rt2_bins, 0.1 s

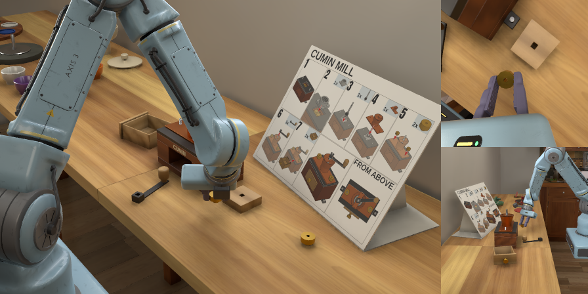R 476 19 49, 32 38 -87, 77 -63 0, 26. Base. Camera -148 -772 672, 55 70 -45, 79 -61 1

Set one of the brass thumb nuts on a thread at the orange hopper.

0 132 132 142 128 128 130 255 128 128 128
